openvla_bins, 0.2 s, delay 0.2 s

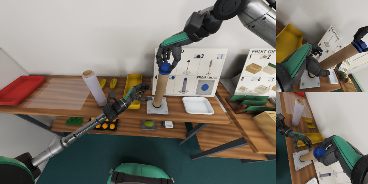R 115 -107 379, 3 66 75, -67 -55 51, 33, tips 14 25 124, 22 72 125, 4 74 126, -12 66 122, -28 68 110. L 58 0 497, 100 -5 2, 5 74 -67, 78, tips 15 -1 124, 21 -93 125, 4 -94 125, -12 -94 122, -27 -91 108. Base. Head 6 39. Camera 504, -2 -67 -74

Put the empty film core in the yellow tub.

128 128 128 127 79 73 49 128 128 128 128 128 128 128 128 128 128 128 128 128 128 128 128 128 128 128 128 128 207 128 128 128 128 128 128 128 128 128 128 128 128 128 128 128 128 128 128 128 128
